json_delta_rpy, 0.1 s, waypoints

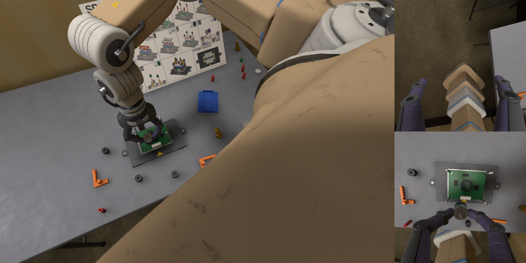R 335 -181 125, 0 0 -100, -48 -88 0, 21, tips 0 -19 146, 0 19 146. L 301 395 217, 0 0 -100, 75 -66 0, 126, tips 0 75 146, 0 -74 147. Base. Head -54 60. Camera 59 -53 619, 29 -41 -87, -81 -59 0

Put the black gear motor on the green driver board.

{"right": {"position": {"x": 16.4, "y": -23.8, "z": -20.2}, "rotation": {"roll": -0.3, "pitch": 0.1, "yaw": 0.3}, "grip": 0.05, "thumb": {"thumb_x": 0.0, "thumb_y": 19.5, "thumb_z": -8.6}, "index": {"index_x": 0.0, "index_y": -28.9, "index_z": -12.9}}, "left": {"position": {"x": 0.0, "y": 0.9, "z": -0.4}, "rotation": {"roll": 0.0, "pitch": -0.1, "yaw": -0.5}}, "base": {"forward": 0.5, "left": 0.2, "turn_left": 0.0}, "head": {"pan": 0.1, "tilt": 0.0}}
